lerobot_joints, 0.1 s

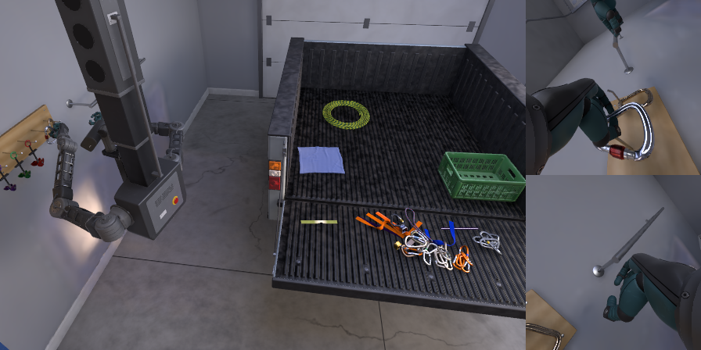R joints 94 67 -84 102 12 -48 155, 717 -373 465, 90 41 -13, 43 -89 18, 13, tips 17 27 106, 17 67 108, 7 43 74, -10 40 66. L joints 81 -2 -54 70 6 -38 -27, 738 -130 524, 99 11 -4, -11 96 -27, 0, tips 18 -35 106, 19 -55 107, 6 -44 63, -10 -43 55. Torso joints 312. Base. Camera -980 909 1517, 29 -71 -64, -93 -37 -1
{"right_j1.pos": 94.3, "right_j2.pos": 67.1, "right_j3.pos": -84.3, "right_j4.pos": 101.6, "right_j5.pos": 11.7, "right_j6.pos": -47.5, "right_j7.pos": 154.7, "right_grip.pos": 14, "right_thumb_x.pos": 17.3, "right_thumb_y.pos": 26.8, "right_thumb_z.pos": 106.3, "right_index_x.pos": 17.3, "right_index_y.pos": 67.1, "right_index_z.pos": 107.6, "right_middle_x.pos": 6.6, "right_middle_y.pos": 43.2, "right_middle_z.pos": 73.9, "right_ring_x.pos": -10.2, "right_ring_y.pos": 40.4, "right_ring_z.pos": 66.0, "left_j1.pos": 81.2, "left_j2.pos": -1.5, "left_j3.pos": -53.8, "left_j4.pos": 69.8, "left_j5.pos": 6.2, "left_j6.pos": -37.6, "left_j7.pos": -26.7, "left_grip.pos": 0, "left_thumb_x.pos": 17.9, "left_thumb_y.pos": -35.4, "left_thumb_z.pos": 106.2, "left_index_x.pos": 18.8, "left_index_y.pos": -54.6, "left_index_z.pos": 107.3, "left_middle_x.pos": 6.4, "left_middle_y.pos": -44.5, "left_middle_z.pos": 63.1, "left_ring_x.pos": -10.0, "left_ring_y.pos": -43.0, "left_ring_z.pos": 55.3, "t1.pos": 312.0, "forward.pos": 0.0, "left.pos": 0.0, "turn_left.pos": 0.0}

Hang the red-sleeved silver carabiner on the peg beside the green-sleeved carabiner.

{"right_j1.pos": 94.7, "right_j2.pos": 67.1, "right_j3.pos": -84.3, "right_j4.pos": 101.5, "right_j5.pos": 12.3, "right_j6.pos": -47.5, "right_j7.pos": 154.2, "right_grip.pos": 14, "right_thumb_x.pos": 17.3, "right_thumb_y.pos": 27.0, "right_thumb_z.pos": 106.3, "right_index_x.pos": 17.3, "right_index_y.pos": 67.0, "right_index_z.pos": 107.6, "right_middle_x.pos": 6.6, "right_middle_y.pos": 43.2, "right_middle_z.pos": 74.1, "right_ring_x.pos": -10.2, "right_ring_y.pos": 40.4, "right_ring_z.pos": 66.1, "left_j1.pos": 84.9, "left_j2.pos": -1.5, "left_j3.pos": -57.6, "left_j4.pos": 64.4, "left_j5.pos": 7.7, "left_j6.pos": -34.0, "left_j7.pos": -23.3, "left_grip.pos": 0, "left_thumb_x.pos": 18.3, "left_thumb_y.pos": -49.7, "left_thumb_z.pos": 99.8, "left_index_x.pos": 22.8, "left_index_y.pos": -38.7, "left_index_z.pos": 94.4, "left_middle_x.pos": 6.4, "left_middle_y.pos": -44.1, "left_middle_z.pos": 63.2, "left_ring_x.pos": -9.9, "left_ring_y.pos": -42.6, "left_ring_z.pos": 55.6, "t1.pos": 308.6, "forward.pos": -0.1, "left.pos": 0.0, "turn_left.pos": 0.0}
